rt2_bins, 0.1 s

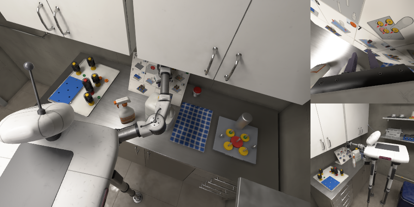R 763 -302 158, 12 6 -99, 55 -83 2, 31. Base. Camera 1 -362 1124, 53 7 -85, 17 -98 3

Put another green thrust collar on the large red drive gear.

0 128 128 128 128 128 128 182 129 142 130
